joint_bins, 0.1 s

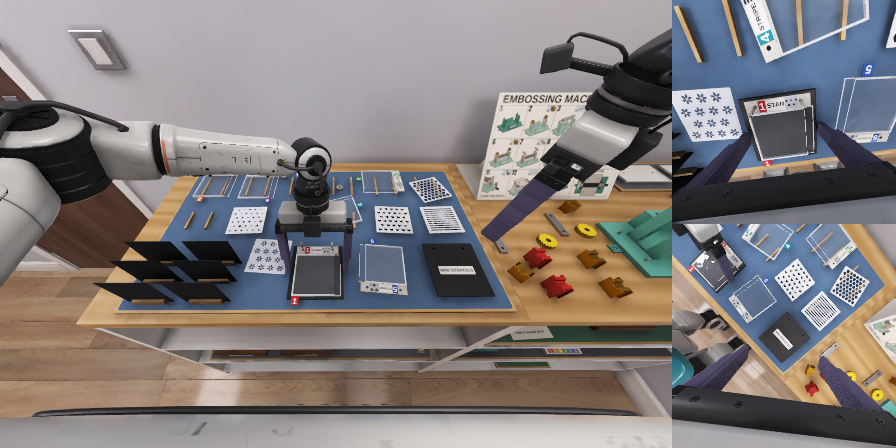R joints 106 66 -85 114 -76 100 10, 403 -295 1083, 7 5 -100, 64 -76 0, 128. L joints 92 15 -108 85 -72 78 65, 412 45 882, -25 0 -97, 1 -100 0, 124. Torso joints 391. Base. Head 0 50. Camera 147 0 1355, 64 0 -77, 0 -100 0

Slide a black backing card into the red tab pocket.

128 128 128 128 128 128 128 255 129 128 129 128 129 129 128 247 128 128 128 128 128 128
